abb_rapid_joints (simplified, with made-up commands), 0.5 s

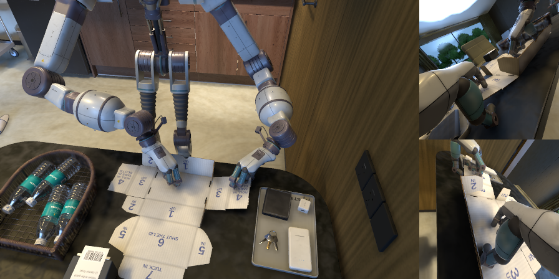R joints 55 25 -78 101 24 -55 36, 563 130 5, 2 2 -100, 73 68 2, 33, tips 24 22 136, 24 96 138, 8 55 93. L joints 8 34 9 91 89 -55 -67, 587 405 19, 30 -29 -91, -68 61 -41, 32, tips 24 -22 135, 24 -94 137, 9 -54 93. Torso joints 538. Base. Camera 1261 336 910, -72 -5 -70, -7 100 0
T_ROB_R: MoveAbsJ [55.3,24.7,-78.3,100.6,24.0,-54.8,36.4], v10, fine, tool0;
T_ROB_R: g_MoveTo 33.3;
T_ROB_R: Set_thumb [23.8,21.6,135.6];
T_ROB_R: Set_index [23.6,96.0,137.8];
T_ROB_R: Set_middle [8.5,54.7,93.1];
T_ROB_L: MoveAbsJ [7.7,34.1,8.6,91.0,89.0,-54.8,-67.2], v10, fine, tool0;
T_ROB_L: g_MoveTo 31.5;
T_ROB_L: Set_thumb [23.8,-22.4,135.4];
T_ROB_L: Set_index [23.8,-94.3,137.4];
T_ROB_L: Set_middle [8.6,-54.4,92.9];
Set_torso [537.6];
Set_base [0.0,0.0,0.0];

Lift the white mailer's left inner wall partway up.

T_ROB_R: MoveAbsJ [55.3,24.7,-78.7,99.7,24.5,-54.8,35.8], v20, fine, tool0;
T_ROB_R: g_MoveTo 31.6;
T_ROB_R: Set_thumb [22.9,19.5,137.1];
T_ROB_R: Set_index [23.6,89.6,138.3];
T_ROB_R: Set_middle [8.5,54.9,92.7];
T_ROB_L: MoveAbsJ [11.8,37.9,6.1,95.0,87.5,-58.7,-60.5], v150, fine, tool0;
T_ROB_L: Set_thumb [23.3,-22.8,135.7];
T_ROB_L: Set_index [23.6,-94.4,137.5];
T_ROB_L: Set_middle [8.1,-54.4,92.7];
Set_torso [536.6];
Set_base [0.1,0.0,0.0];
